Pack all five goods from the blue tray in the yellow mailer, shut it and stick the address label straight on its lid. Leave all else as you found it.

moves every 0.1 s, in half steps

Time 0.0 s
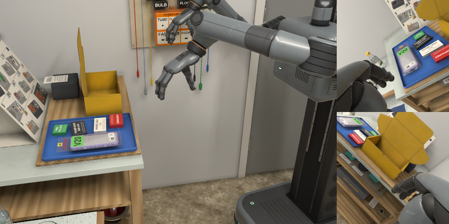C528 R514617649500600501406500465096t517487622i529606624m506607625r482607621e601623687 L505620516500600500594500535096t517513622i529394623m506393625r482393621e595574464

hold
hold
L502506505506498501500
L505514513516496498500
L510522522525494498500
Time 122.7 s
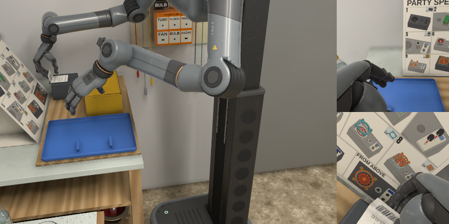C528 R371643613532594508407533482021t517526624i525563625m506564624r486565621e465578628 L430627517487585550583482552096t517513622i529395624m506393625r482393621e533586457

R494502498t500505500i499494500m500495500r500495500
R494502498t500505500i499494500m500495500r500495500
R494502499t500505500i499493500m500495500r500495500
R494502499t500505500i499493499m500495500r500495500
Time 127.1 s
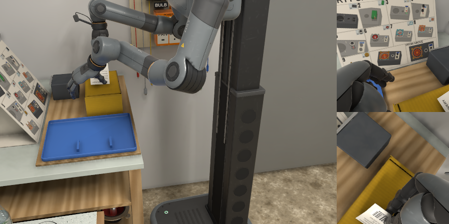C528 R427627600514570430486571569000t517539623i524551624m506552624r487548621e512594620 L424633557505585553596482520096t517513622i529395624m506393625r482393621e510589473

hold
hold
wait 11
Rt502509497i499492497m500495498
hold
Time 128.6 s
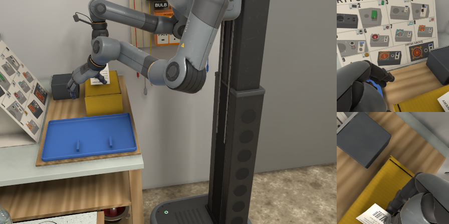C528 R427627600514570430486571569000t517539623i524551624m506552624r487548621e512594620 L424633557505585553596482520096t517513622i529395624m506393625r482393621e510589473

hold
hold
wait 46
R502518501501500498500e501494518 L491506527
R503536503502502494500e503492529 L481514555
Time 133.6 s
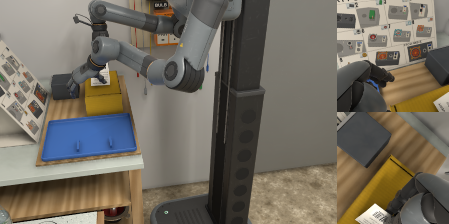C528 R428629600515571431487571569000t517538623i524550624m506551624r487548621e513593621 L422634561505585553596482520096t517513622i529395624m506393625r482393621e509589475

R503540503504502495500e502494520 L475516568
R503538503508502497500e503498508 L476518566
R502532501513500501500 L481520555
R502528496518500503500 L486522542500498500500
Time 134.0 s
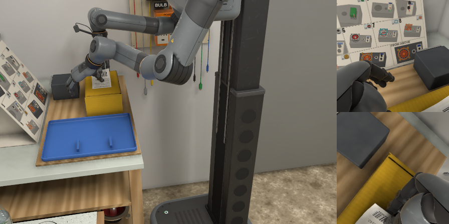C528 R428637601515575436489566574000t517538623i524550624m506551624r487548621e513592624 L418638574505585553596482520096t517513622i529395624m506393625r482393621e503589487

R502526494520500504500 L490520528
R502524496517500505500 L495522517499500502500
R501516498512500503500 L497524512
L498524510
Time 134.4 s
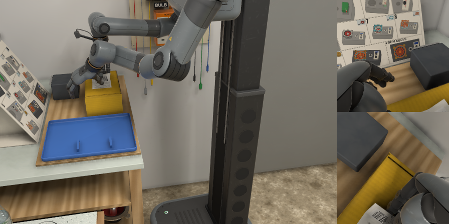C528 R428641601514582445487557581000t517538623i524550624m506551624r487548621e513592625 L416643578505585552596482520096t517513622i529395624m506393625r482393621e501589493

L499522506
L499520502
L499514502
Rm500495497 L500512504
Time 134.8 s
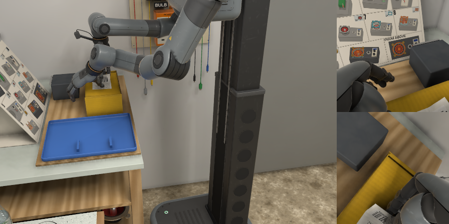C528 R428642600514582445487557581000t517538623i524550624m506551624r487548621e513592625 L416647579505585553596482520096t517514621i529395624m506393625r482393621e501588495

L497508516e491494511
L496506529t499498501e478488515
L495504533t500496501e474486515
L494504534t500495502e471484516
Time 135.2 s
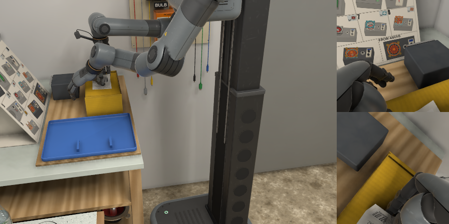C528 R428642600514582445487557581000t517538623i524550624m506551624r487548621e513592625 L415647584506585553596482520096t516517620i529395624m506393625r482393621e497586497

L493504536t501493503e470480520
L492506534e472480520
L493508517t501492503e481488509
L498512499e489494495
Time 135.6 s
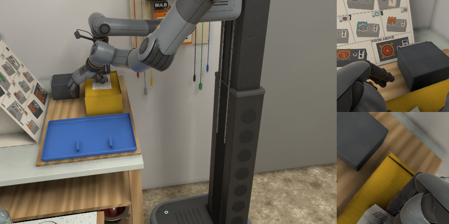C528 R428642600514582445487557581000t517538623i524550624m506551624r487548621e513592625 L414647590506585553596481519096t517517620i529395624m506393625r482393621e491582500

L501512492t501490503e493496491
L501512492e497498492
L501512494t498489504e499500497
L498512495t496488504e502502501
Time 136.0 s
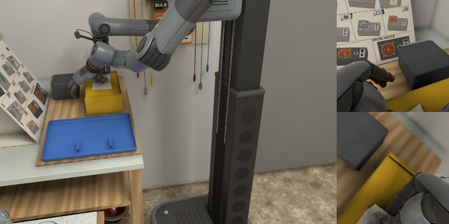C528 R428642600514582445487557581000t517538623i524550624m506551624r487548621e513592625 L415648589506584553596481519096t520516621i529395624m506393625r482393621e489581498

Le504502502
Lt495487504
Rt502507498i500495498m500496498 Lt494487504
R497498501t501502499i500498499m500499499 Lt494486504
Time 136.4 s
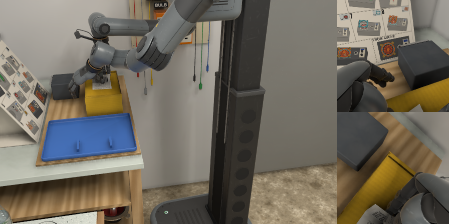C528 R428641600513582445487557581000t517538623i524550624m506551624r487548621e513592625 L415647589506584554596480519096t520515621i529395624m506393625r482393621e489581498

Rt500499500i500501500m500501500r500501500 Lt493486504e496498498
R497498503t500499500i500501500m500501500r500502500
R495498507t500498500i500502500m500502500r500503500 Lt493486504
R496498509t500497500i500502500m500502500r500503500 L496514494
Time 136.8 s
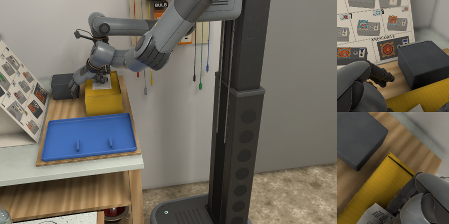C528 R428641600514582445487557581000t517536623i524552625m506554624r487550621e513592625 L415647589507584554596480519096t519515621i529395624m506393625r482393621e488580498

R494498513t500494500i501507500m500506500r499507500 Lt493485503
R494498515t500494500i501511499m500509499r499510500
R494496519t500497500i501511499m500509499
R493494525i501509499r499507500 Lt492485503
